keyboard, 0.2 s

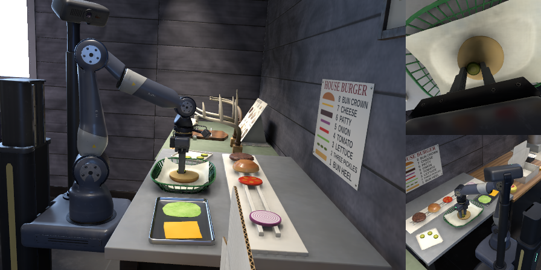R -53 355 1154, 1 100 -1, -1 -1 -100, 34. Base. Camera 391, 1 19 98, 100 -6 0

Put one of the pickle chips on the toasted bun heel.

> w1 z8
